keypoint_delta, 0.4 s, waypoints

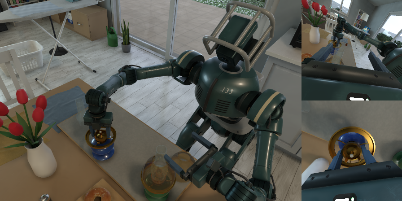R -191 742 641, -1 100 0, 100 1 -7, 57. L 121 549 430, -62 7 78, 76 -17 63, 110. Base. Camera 880, 3 64 77, 100 -4 0

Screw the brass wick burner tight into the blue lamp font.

R500500499484500500516500499 L500500500 B500500500
